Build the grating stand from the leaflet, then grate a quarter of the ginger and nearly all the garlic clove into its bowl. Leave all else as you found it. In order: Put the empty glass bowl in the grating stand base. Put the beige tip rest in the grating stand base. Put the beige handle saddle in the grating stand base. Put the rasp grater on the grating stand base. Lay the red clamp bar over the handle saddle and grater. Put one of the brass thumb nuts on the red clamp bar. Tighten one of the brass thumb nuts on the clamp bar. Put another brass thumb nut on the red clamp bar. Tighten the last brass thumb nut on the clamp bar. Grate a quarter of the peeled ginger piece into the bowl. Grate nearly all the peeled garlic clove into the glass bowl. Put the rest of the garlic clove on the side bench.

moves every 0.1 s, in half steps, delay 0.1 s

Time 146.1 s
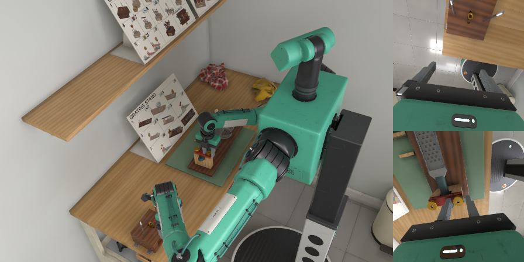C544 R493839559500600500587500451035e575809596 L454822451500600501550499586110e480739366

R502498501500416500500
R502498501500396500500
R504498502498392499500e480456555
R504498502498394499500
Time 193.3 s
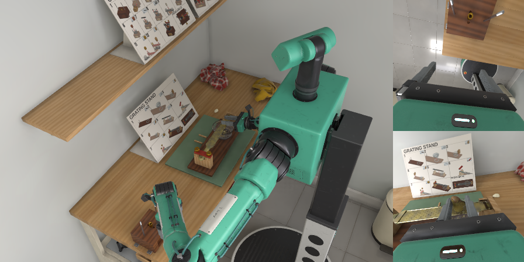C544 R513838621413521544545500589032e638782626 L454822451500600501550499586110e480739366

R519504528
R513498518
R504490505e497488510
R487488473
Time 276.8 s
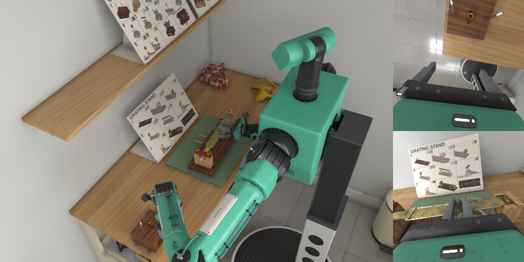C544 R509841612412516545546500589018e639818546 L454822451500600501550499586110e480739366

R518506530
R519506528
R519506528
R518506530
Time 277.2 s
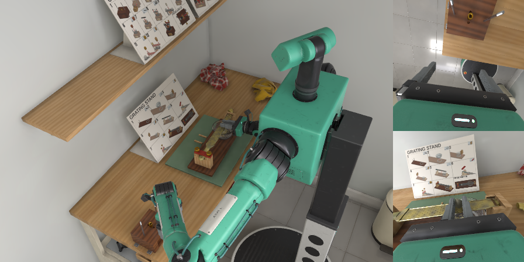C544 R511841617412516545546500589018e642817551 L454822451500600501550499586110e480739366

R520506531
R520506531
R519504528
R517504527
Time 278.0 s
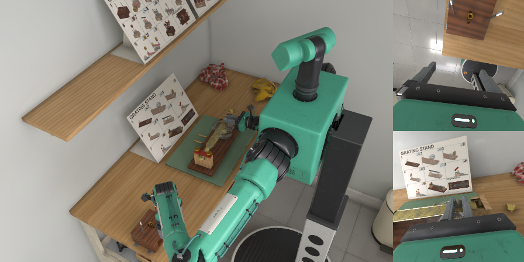C544 R516841626412516545546500589018e646815559 L454822451500600501550499586110e480739366

hold
hold
R505498503
R502490496
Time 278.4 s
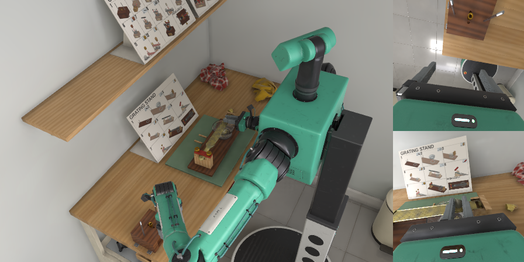C544 R516841626412516545546500589018e646815559 L454822451500600501550499586110e480739366

R487490470
R471494439
R464496424
R466500427
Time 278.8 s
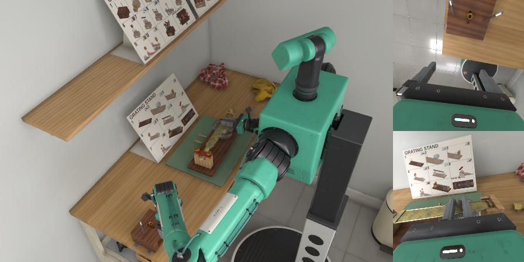C544 R512840618413517545546500589018e643817553 L454822451500600501550499586110e480739366

R479508455
R494514486
R508512511
R515506524
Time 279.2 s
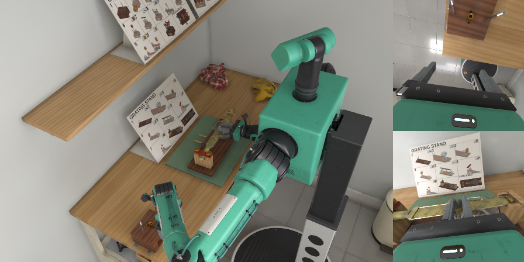C544 R507841610412516546546500589018e638818543 L454822451500600501550499586110e480739366

R518506530
R518506530
R518506530
R519506528
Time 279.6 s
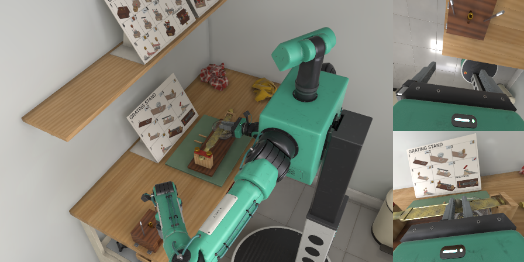C544 R510841615412516545546500589018e640818548 L454822451500600501550499586110e480739366

R518506530
R520506531
R520506531
R519506528
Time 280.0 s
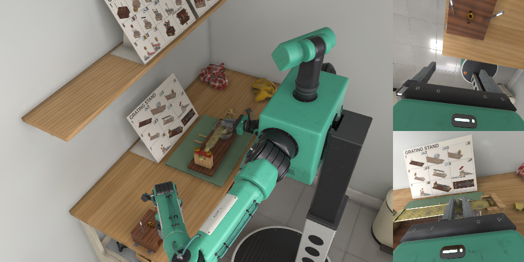C544 R513841621412516545546500589018e643817554 L454822451500600501550499586110e480739366

R519506528
R519504528
R515498519
R504490505
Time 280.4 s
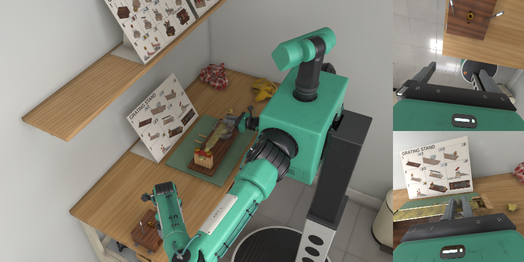C544 R516841626412516545546500589018e645815559 L454822451500600501550499586110e480739366

R486488472
R470494441
R464498424
R465502426
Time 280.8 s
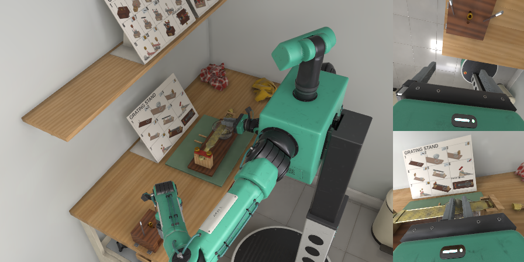C544 R513840620413517545546500589018e643817554 L454822452500600501550499586110e480739366

R479508455
R496514486
R509510512
R515506524
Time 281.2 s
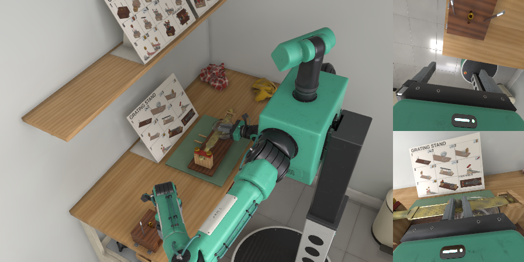C544 R507841610412516546546500589018e638818544 L454822451500600501550499586110e480739366

R516506529
R516506529
R518506530
R521506529
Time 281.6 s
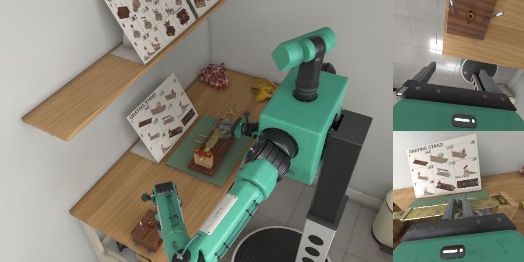C544 R510841615412516545546500589018e640818548 L454822451500600501550499586110e480739366

R521506529
R518506530
R518506530
R518506530
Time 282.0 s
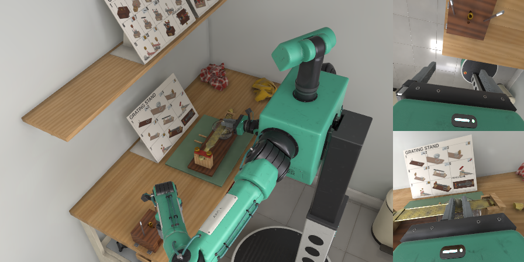C544 R513841620412516545546500589018e643817554 L454822451500600501550499586110e480739366

R518506530
R519504528
R515498519
R507490504
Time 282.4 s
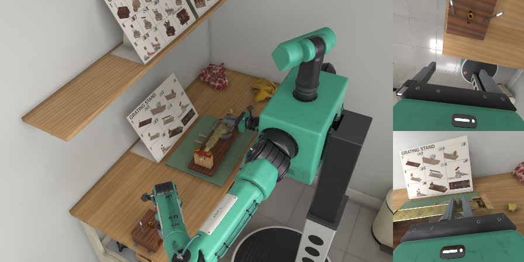C544 R515841625412516545546500589018e645815559 L454822451500600501550499586110e480739366

R488488471
R471492439
R461498425
R464502428
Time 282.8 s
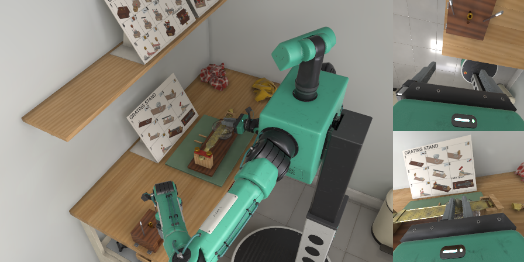C544 R513840620413517545546500589018e643817553 L454822452500600501550499586110e480739366

R479508455
R496514486
R508512511
R515506524
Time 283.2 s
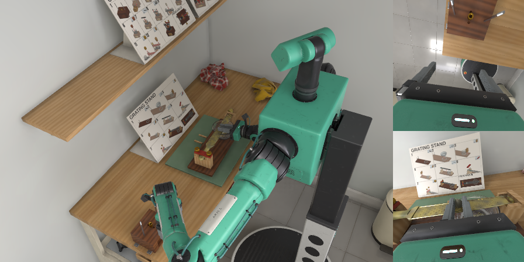C544 R507841610413517546546500589018e638818544 L454822451500600501550499586110e480739366

R518506530
R518506530
R518506530
R519506528
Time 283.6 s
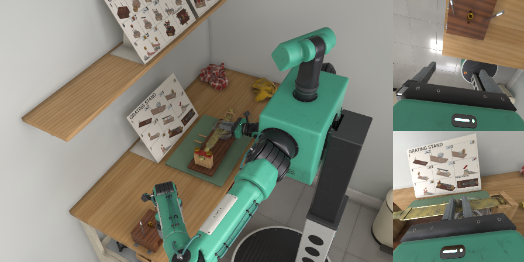C544 R510841615412516545546500589018e640818549 L454822451500600501550499586110e480739366

R519506528
R520506531
R520506531
R518506530
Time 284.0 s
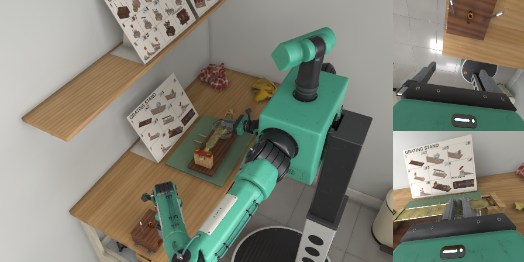C544 R512841620412516545546500589018e643817554 L454822451500600501550499586110e480739366

R518506530
R519504528
R513504518
hold
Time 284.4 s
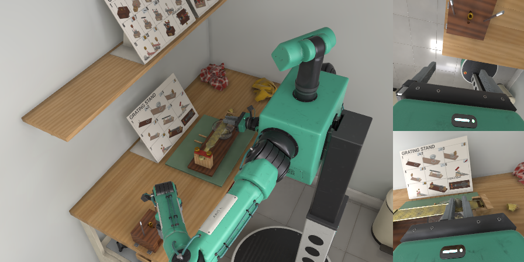C544 R515841625412516545546500589018e645815559 L454822451500600501550499586110e480739366

hold
R505504503
hold
hold
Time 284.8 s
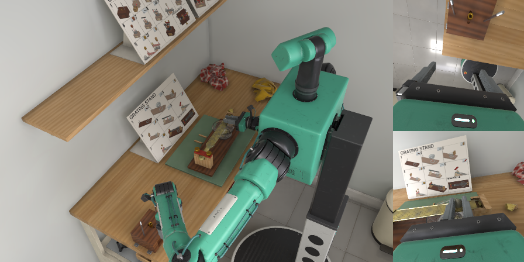C544 R516841626412516545546500589018e646815559 L454822451500600501550499586110e480739366

hold
hold
hold
R504502502
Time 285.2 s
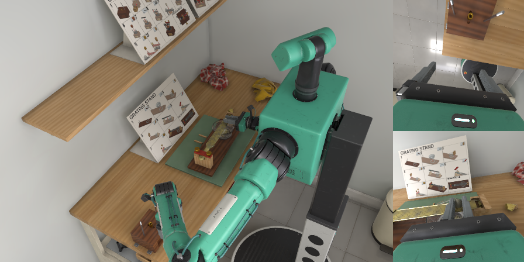C544 R516841626412516545546500589018e646815559 L454822451500600501550499586110e480739366

R504500502498500499518
hold
hold
hold
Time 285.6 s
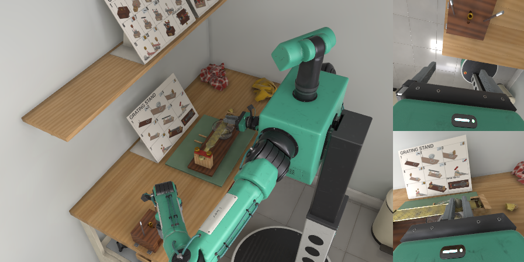C544 R516841626412517545546501589019e646815560 L454822451500600501550499586110e480739366

hold
hold
hold
R502492501497494494500
R502488501492486485500e534470589
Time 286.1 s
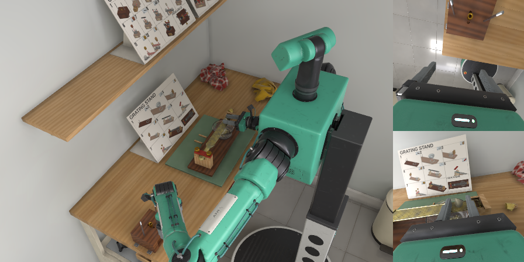C544 R516842626412518545546501589036e646815560 L454822451500600501550499586110e480739366

R504490502489478474500e544444646
R504498502488474464500e537418685
R503500499488468459500
R503500499490462460500
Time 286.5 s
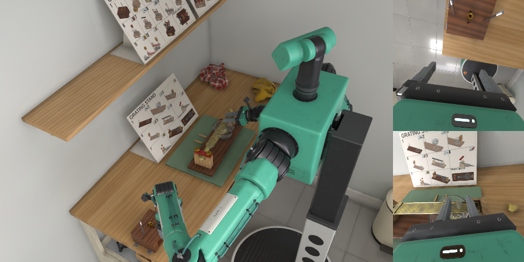C544 R516840626412539528531500595036e653805586 L454822451500600501550499586110e480739366

R504500497493460462500
R506502501495458463500e448354665
R510502503497458464500e440374624
R511500506500458466500e442404587
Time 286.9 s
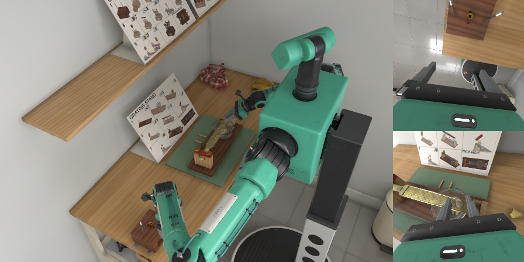C544 R516841626422562502502500600036e648777625 L454822452500600501550499586110e480739366

R508498502504456468500e446436557
R505498498505454469500e450468534
R502496496506452472500
R500496496508452472500
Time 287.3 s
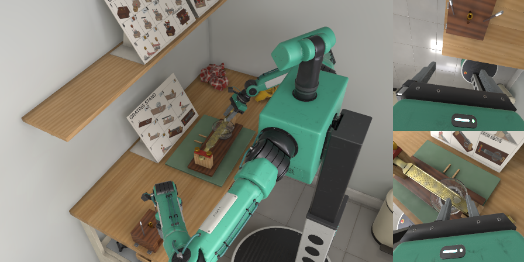C544 R517841626441579482471499596036e637762638 L454822452500600501550499586110e480739366

R502498496511452474500
R502498496513452475500
R503500499517452477500
R503500499518454480500
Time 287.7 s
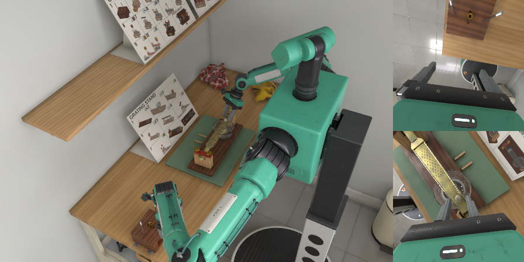C544 R517841626464589473439500579036e628764641 L454822452500600501550499586110e480738366

R503500499519454481500
R503498499520454484500
R503498499521452486500
R503500499523452487500
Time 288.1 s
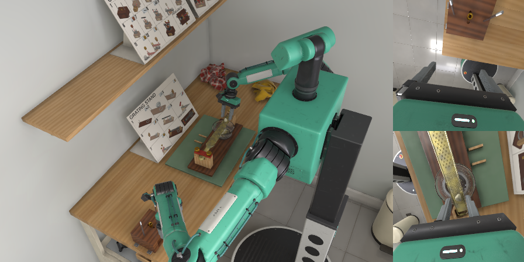C544 R517841626485596478416499554036e618766642 L454822451500600501550499586110e480738366

R503500499524452490500
R503500499523452492500
R503498499522452493500
R503498499521458495500
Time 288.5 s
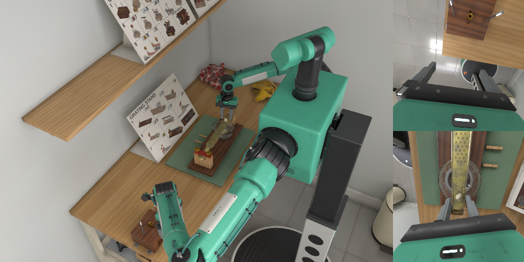C544 R517841626497600491402499521036e611766642 L454822451500600501550499586110e480738366

R500498500514472499500
hold
R503498499502498501500
hold
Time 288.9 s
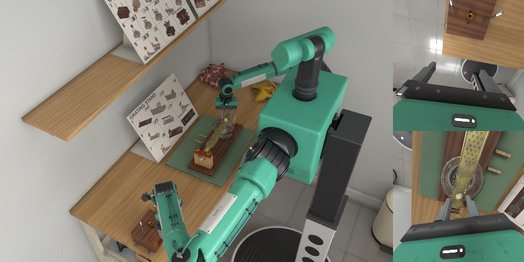C544 R517841626500600500400500504036e608766643 L454822451500600501550499586110e480738366

R503500499500500500500
hold
hold
R502498501
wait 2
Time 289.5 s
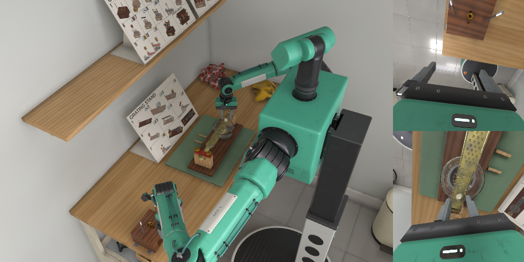C544 R517841626500600500400500504036e608766643 L454822451500600501550499586110e480738366

hold
R499504497
R497510496
R498514495
R499512497
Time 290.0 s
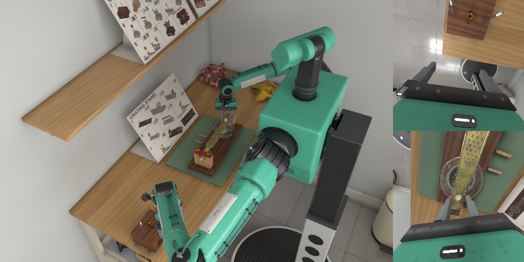C544 R517842625500600500400500504036e607767642 L454822451500600501550499586110e480738366

R501510498
R503508499
hold
hold
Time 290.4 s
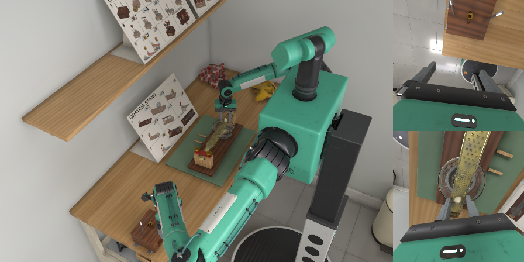C544 R516845625499600500400499504036e607768642 L454822451500600501550499586110e480738366

hold
R503496499
R501492498
R501486498
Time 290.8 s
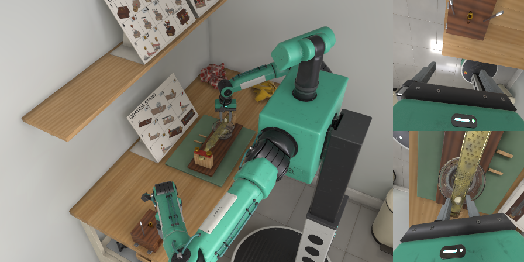C544 R516844625500600500400500504036e607768642 L454822451500600501550499586110e480738366

R502486496
R503490499
hold
hold
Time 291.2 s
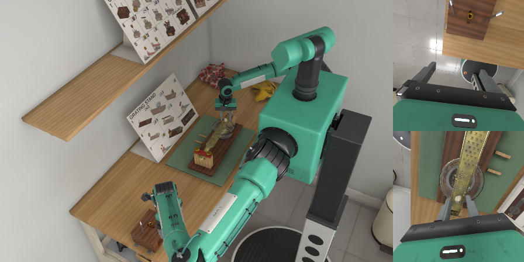C544 R516842625500600500400500504036e607767642 L454822451500600501550499586110e480738366

R503498499502502501475
hold
R503498499500500500500
hold
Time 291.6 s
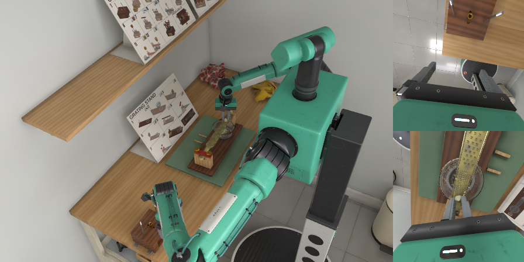C544 R516842625499600500400499505016e607767642 L454822451500600501550499586110e480738366

hold
hold
R501496498
R501494498500496500500
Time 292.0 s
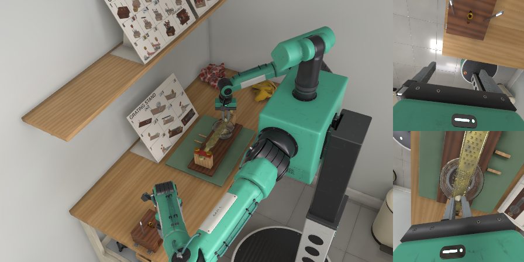C544 R516842625499600500400499504015e607767642 L454822451500600501550499586110e480738366

R503494499500478500500
R504496502500460500500e496486507
R502498501499452502500
R503498499500450500500
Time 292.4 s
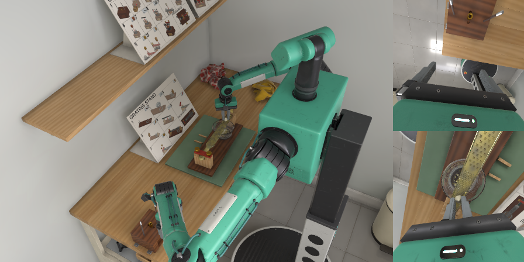C544 R516841625499600500401499485015e607766643 L454822451500600501550499586110e480738366

R504498500500448500500
R504498500500448500500
R503500499500448500500
R503500499500450500500
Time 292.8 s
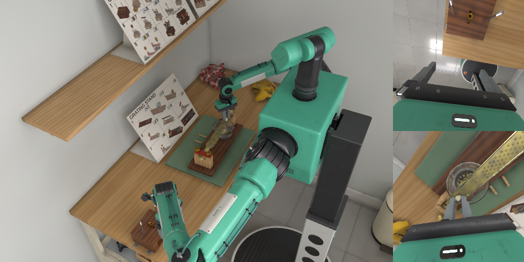C544 R517841625499600500412499453015e607764644 L454822451500600501550499586110e480738366

R503498499499450502500
R503498499499450502500
R504498500500450500500
R504498500500456500500
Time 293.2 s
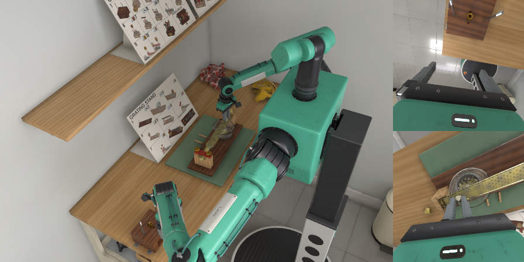C544 R517841625499600500438499421015e606762644 L454822451500600501550499586110e480738366

R502498501500472500500
R502498501500488500500
R503498499500496500500
hold
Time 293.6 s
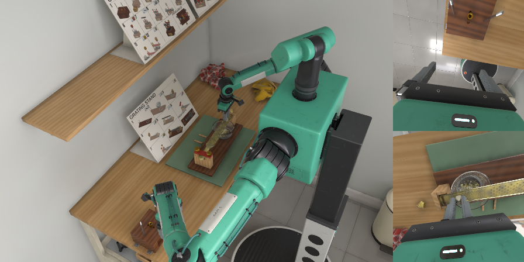C544 R517841625499600500453499412015e606761645 L454822451500600501550499586110e480738366

hold
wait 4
R501504498
R502508496500498500500
hold
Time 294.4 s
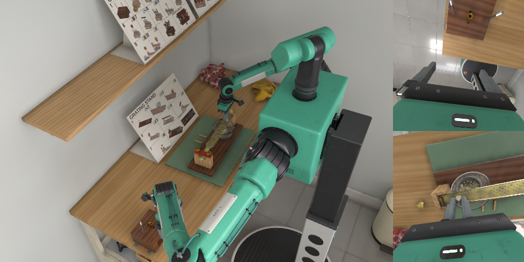C544 R517842625499600500454499411015e606761645 L454822451500600501550499586110e480738366

R503502499
hold
hold
R503498499
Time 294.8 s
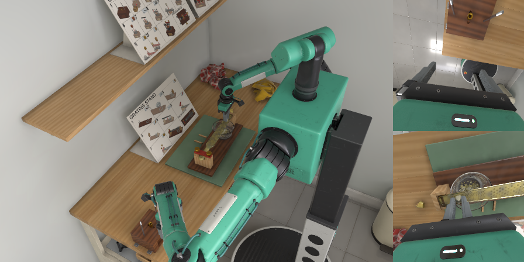C544 R517842625499600500454499411015e606762645 L454822451500600501550499586110e480738366

R499492493
R486490467
R470494438
R460498422
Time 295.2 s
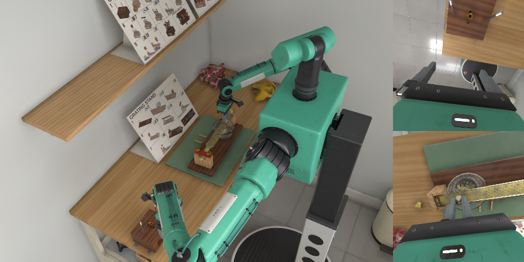C544 R515841620499600499454499411015e605762644 L454822452500600501550499586110e480738366

R463500426
R477506454
R494510486
R508508511
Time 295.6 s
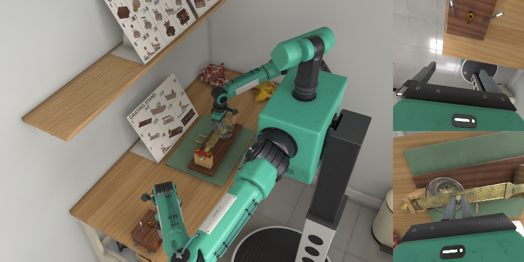C544 R508842608499600500454500411015e595768641 L454822451500600501550499586110e480738366

R515506522
R519506528
R518504530
R518506530
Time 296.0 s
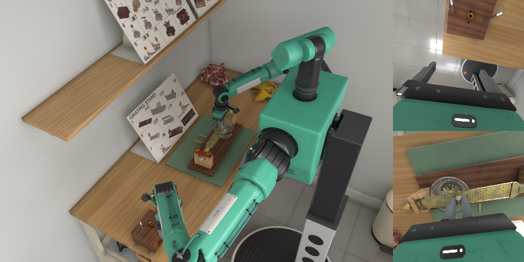C544 R511842612499600499454499411015e597767642 L454822451500600501550499586110e480738366

R519506528
R518506530
R519504528
R519506528
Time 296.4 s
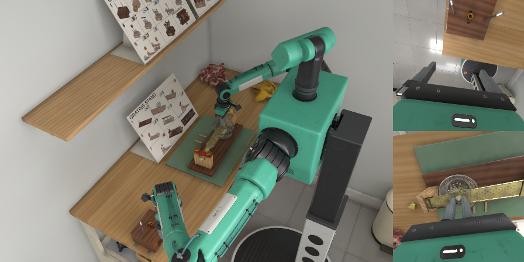C544 R513842617499600499454499411015e601765643 L454822451500600501550499586110e480738366

R519504528
R517504527
R515504526
R510498519
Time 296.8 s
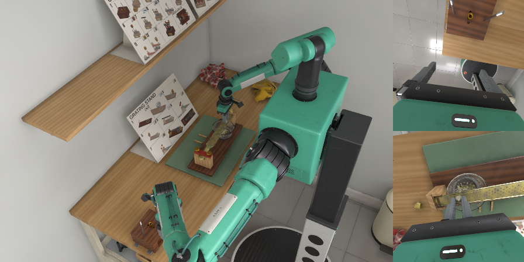C544 R516842622499600499454499411015e605763644 L454822451500600501550499586110e480738366

R504492502
R485492469e476504498
R469492440e455514494
R459496424e443524488
